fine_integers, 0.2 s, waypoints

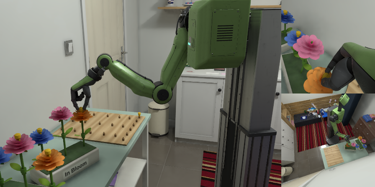R 587 -119 260, 4 14 -99, 100 -9 2, 6, tips 15 31 124, 16 60 126, 7 44 70, -10 41 62. Base. Camera 441 927 643, -10 -95 -30, -99 11 -1
58735,-11906,25978,-22541,-20609,-1875,563,1530,3101,12423,1552,5977,12580,661,4351,7002,-987,4061,6237,0,0,0

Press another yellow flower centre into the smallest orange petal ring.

58774,-11988,25720,-22454,-20635,-1789,0,1630,4102,12209,1660,5071,12317,663,4348,6848,-988,4059,6106,5,2,5
